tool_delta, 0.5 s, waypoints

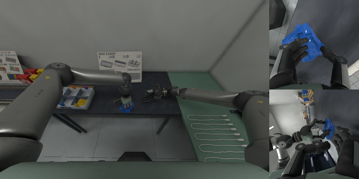R 63 555 430, -98 21 1, 21 98 -1, 21, tips 0 27 111, 23 66 147, 0 66 147, -23 65 147. L -75 647 407, -8 98 17, -44 -19 88, 34, tips 0 27 145, 23 -25 147, 0 -25 147, -23 -25 147. Base. Head 0 49. Camera 1430, 0 75 66, 100 0 0

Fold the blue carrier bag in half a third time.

R500500500500500500499t500500500i500500500m500500500r500500500 L510490499500506471501t500500500i500499500m500499500r500499500
